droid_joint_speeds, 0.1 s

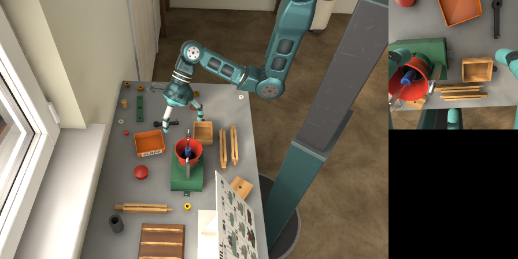R joints -27 -5 120 35 -94 124, 306 188 209, 0 0 -100, 4 -100 0, 125, tips 0 -71 153, 61 36 153, -61 35 153. Torso joints 831. Base. Camera -158 759 1042, 36 -52 -78, -80 -60 3

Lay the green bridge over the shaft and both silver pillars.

[0.47, 0.53, -0.60, 0.21, -0.27, -0.57, 0.26, 0.000, 0.000, 0.000, -0.022, -0.013, 0.000, 0.022, -0.013, 0.000, 0.000, 0.000, 0.000, 0.00]
